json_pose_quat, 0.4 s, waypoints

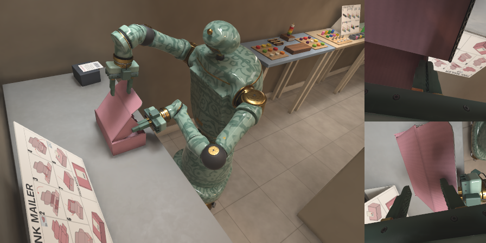R 597 -26 1087, 11 0 -99, -99 1 -11, 55. L 585 75 967, 99 4 -12, -4 100 -4, 2. Base. Camera 849 699 1636, -47 -58 -67, -84 53 13
{"right": {"position": [0.597, -0.026, 1.087], "rotation": [0.039, -0.704, 0.708, -0.040], "gripper": 0.055}, "left": {"position": [0.585, 0.075, 0.967], "rotation": [0.664, -0.030, 0.747, 0.000], "gripper": 0.002}, "base": [0.000, 0.000, 0.000]}

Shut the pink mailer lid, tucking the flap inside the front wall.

{"right": {"position": [0.586, -0.026, 1.041]}, "left": {"position": [0.585, 0.075, 0.969], "rotation": [0.664, -0.030, 0.747, -0.002], "gripper": 0.000}}
